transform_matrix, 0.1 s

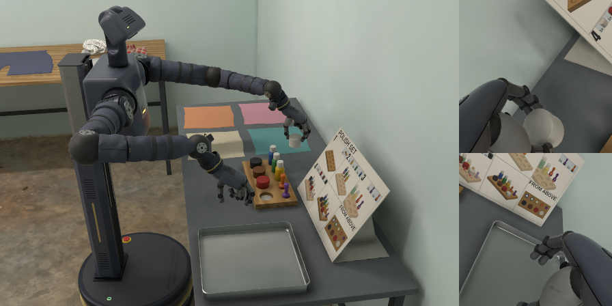R 471 -450 196, 0 0 -100, 100 -9 0, 62, tips 15 8 124, 24 85 126, 6 85 126, -10 40 66, -22 39 59. L 724 58 142, 1 1 -100, -97 25 -1, 44, tips 15 -16 124, 24 -75 126, 6 -75 125, -10 -43 56, -22 -42 51. Base. Camera 473 -1658 1070, -1 86 -50, 100 1 -1
right matrix: 0.087 0.996 0.004 0.471 0.996 -0.087 0.001 -0.450 0.002 0.004 -1.000 0.196; gripper: 0.062; thumb: 0.015 0.008 0.124; index: 0.024 0.085 0.126; middle: 0.006 0.085 0.126; ring: -0.010 0.040 0.066; little: -0.022 0.039 0.059
left matrix: -0.246 -0.969 0.009 0.724 -0.969 0.246 0.005 0.058 -0.007 -0.007 -1.000 0.142; gripper: 0.044; thumb: 0.015 -0.016 0.124; index: 0.024 -0.075 0.126; middle: 0.006 -0.075 0.125; ring: -0.010 -0.043 0.056; little: -0.022 -0.042 0.051
base: 0.000 0.000 0.000

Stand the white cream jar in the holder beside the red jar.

right matrix: 0.087 0.996 0.004 0.471 0.996 -0.087 0.001 -0.450 0.001 0.004 -1.000 0.196; little: -0.021 0.039 0.059
left matrix: -0.280 -0.960 0.000 0.703 -0.960 0.280 0.008 0.027 -0.007 0.002 -1.000 0.163; gripper: 0.030; thumb: 0.016 -0.034 0.121; index: 0.023 -0.066 0.124; middle: 0.006 -0.066 0.123; ring: -0.010 -0.044 0.055
